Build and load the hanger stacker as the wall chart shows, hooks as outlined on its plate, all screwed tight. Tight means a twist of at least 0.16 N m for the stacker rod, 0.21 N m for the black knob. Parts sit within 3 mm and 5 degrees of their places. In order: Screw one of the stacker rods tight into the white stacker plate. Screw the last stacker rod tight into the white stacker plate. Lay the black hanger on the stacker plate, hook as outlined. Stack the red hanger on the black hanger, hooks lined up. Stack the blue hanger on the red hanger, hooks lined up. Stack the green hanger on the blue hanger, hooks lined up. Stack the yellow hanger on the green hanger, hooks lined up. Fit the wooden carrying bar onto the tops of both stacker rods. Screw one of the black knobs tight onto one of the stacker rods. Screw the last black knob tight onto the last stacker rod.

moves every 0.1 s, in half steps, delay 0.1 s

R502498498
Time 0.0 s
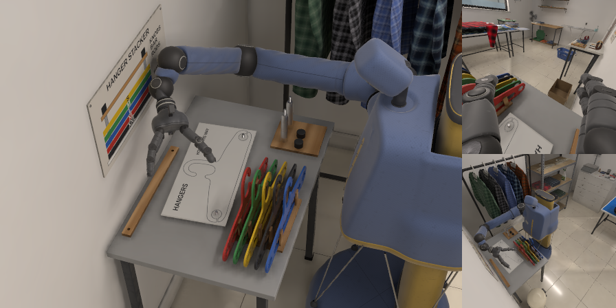C545 R450861611524532408404496474152t500408677i515590678m485590678e499884759

hold
R501494496
R501488496e500490500
R503482496e500482500
R502474498e502476502
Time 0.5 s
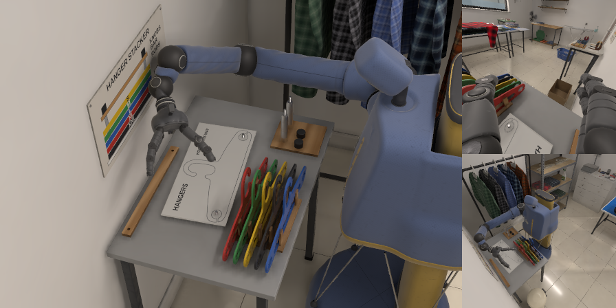C545 R449859611524532408404496474152t500408677i515590678m485590678e499883759

R503470496e500472502
R500464498e500468500
R500456498e500460500
R503450496e500454500
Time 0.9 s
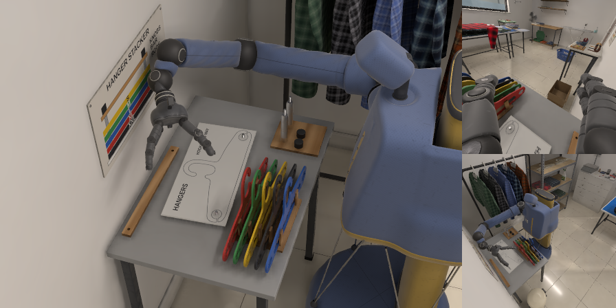C545 R449852611524532408404496474152t500408677i515590678m485590678e499877759

R503446496e500452500
R503450496e500454500
R502452498e500454500
R500454498e500456500
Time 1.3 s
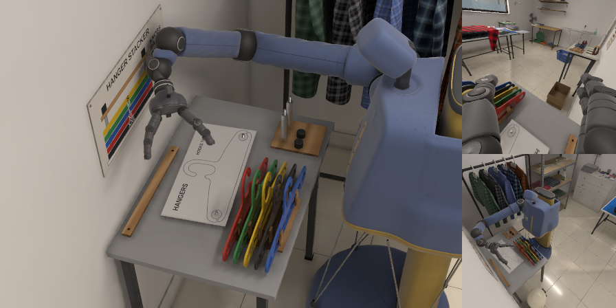C545 R450842611524532408404496474152t500408677i515590678m485590678e499867759

R500454498e500456500
R503452496e500454500
R503452496e500454500
R503452496e500454500
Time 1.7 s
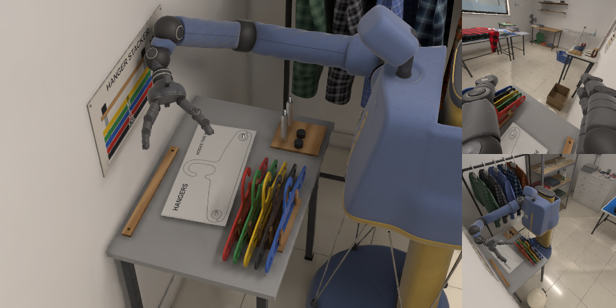C545 R450832611524532408404496474152t500408677i515590678m485590678e499857759

R503454496e500456500
R501452496e502454502
R500456498e500458502
R502460498e500464500
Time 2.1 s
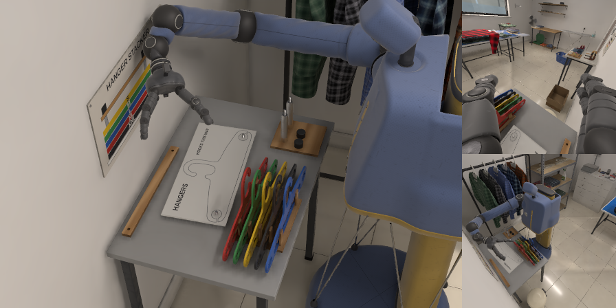C545 R449822611524532408404496474152t500408677i515590678m485590678e499847759

R503458496e500462500
R503460496e500462500
R503458496e500460500
R503454496e500456500
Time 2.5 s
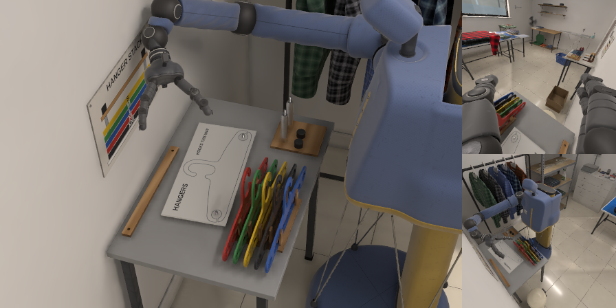C545 R450814611524532408404496474152t500408677i515590678m485590678e499839759

R501450496e502452502
R500454498e500456502
R502464498e500466500
R503462496e502464500
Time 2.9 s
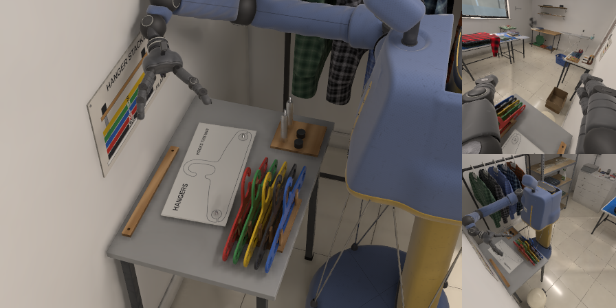C545 R449804611524532408404496474152t500408677i515590678m485590678e499829759

R503454496e500456500
R503452496e502454502
R503454496e500456500
R503454496e500456500
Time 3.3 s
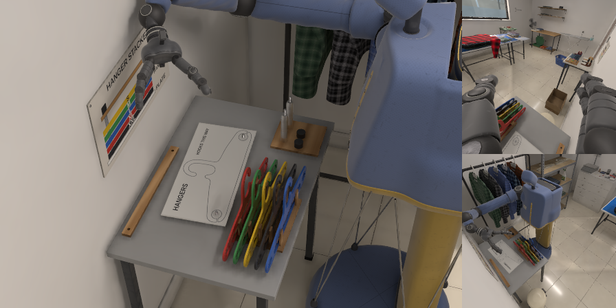C545 R450795611524532408404496474152t500408677i515590678m485590678e499820759

R501454496e500454500
R501454496e500454502
R502460498e500462502
R502462498e500466500
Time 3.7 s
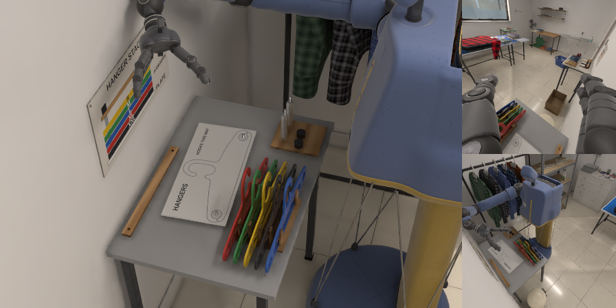C545 R449785611524532408404496474152t500408677i515590678m485590678e499810759

R503458496e500460500
R503452494e500454500
R503450496e500452502
R503460496e500460502
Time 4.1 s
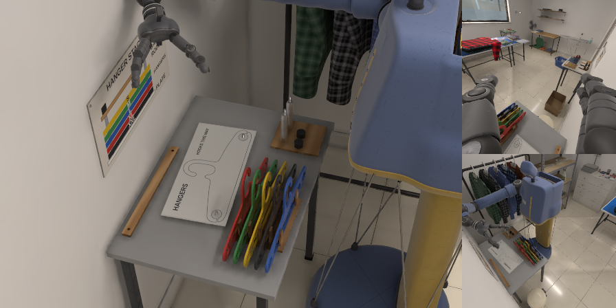C545 R450776611524532408404496474152t500408677i515590678m485590678e499802759

R501464496e500466500
R501464496e500466500
R503462496e500464500
R503462496e502462502
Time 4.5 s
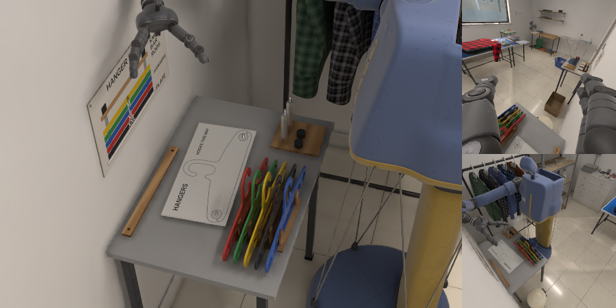C545 R449769611524532408404496474152t500408677i515590678m485590678e499794759

R503464496e502464502
R503472496e502468502
R503478496e502476502
R503486496
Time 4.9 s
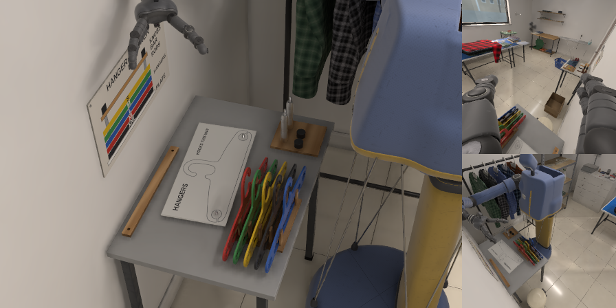C545 R449762611524532408404496474152t500408677i515590678m485590678e499786759

hold
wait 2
R503496496
hold
hold
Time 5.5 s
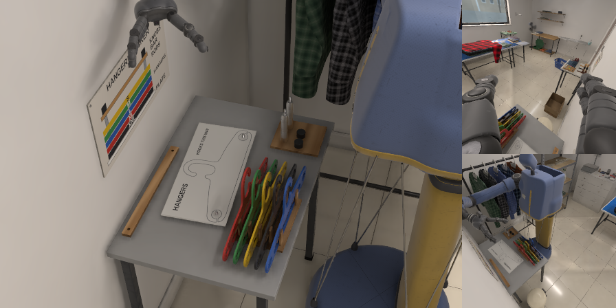C545 R450761611524532408404496474152t500408677i515590678m485590678e499785759

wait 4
R503496496
R503488496e500488500
R503472496e500472500
R503458496e500458502
R503450496e498452500
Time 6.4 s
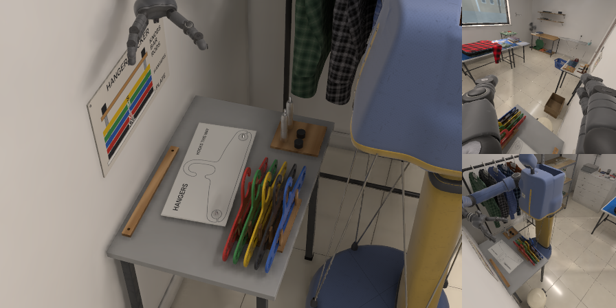C545 R449758611524532408404496474152t500408677i515590678m485590678e499782759

R503444496e498450500
R501448496e500452500
R501454496e500456500
R503454496e500456500
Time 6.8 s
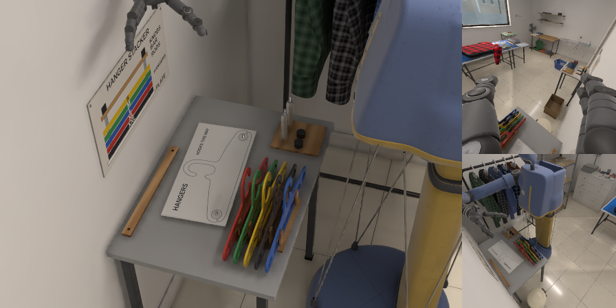C545 R449747611524532408404496474152t500408677i515590678m485590678e499771759

R503454496e500454502
R503458496e502458502
R503460496e502460502
R503466494e502464502
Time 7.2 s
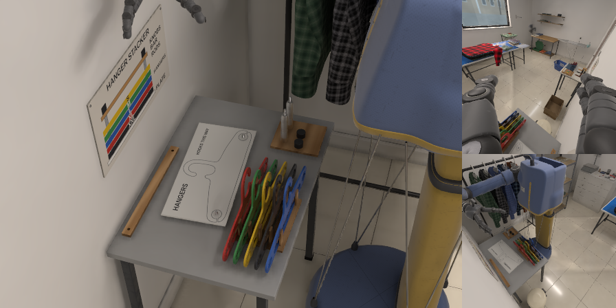C545 R449738611524532408404496474152t500408677i515590678m485590678e499762759

R503480494e502476502
hold
hold
hold
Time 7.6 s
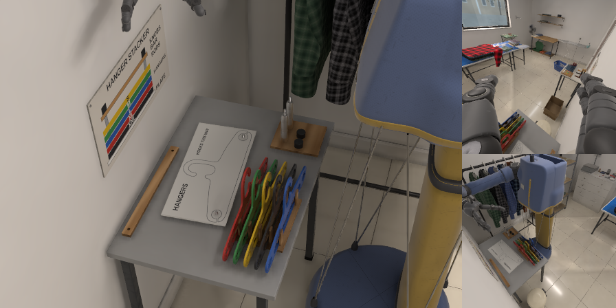C545 R450734611524532408404496474152t500408677i515590678m485590678e499757760

hold
R503496496
B500502502
B499507507
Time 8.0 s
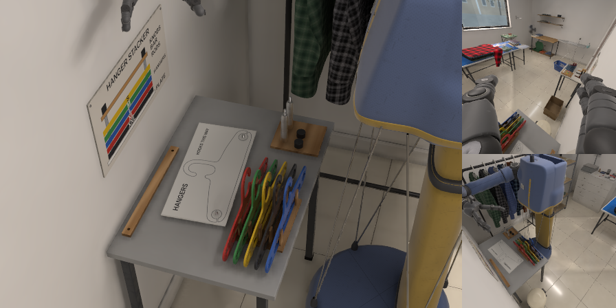C545 R449734611524532408404496474152t500408677i515590678m485590678e499757759

B497514514
B495522522
B493529530
B492536537
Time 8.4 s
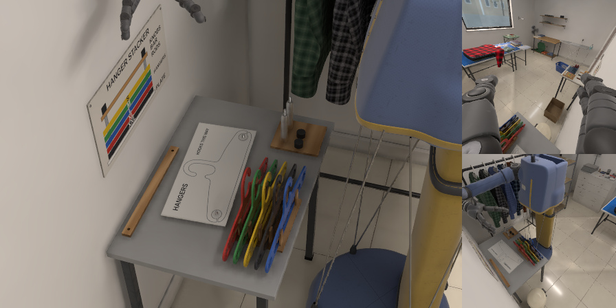C545 R450734599527531409405496470152t500408677i515590678m485590678e493757748

B490542543
B488548549
B486554556
B485559561
